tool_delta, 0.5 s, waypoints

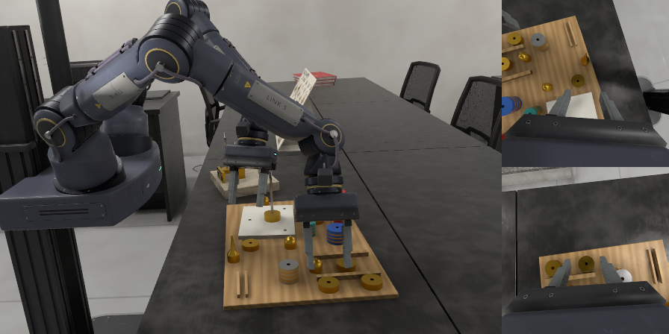R 116 419 717, -1 90 -44, -100 0 2, 54. L -32 379 930, -16 90 -41, -94 0 35, 54. Base. Camera 483, -2 31 95, 100 6 0

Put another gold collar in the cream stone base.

R500500500500500500500 L518477552500500502500 B500500500
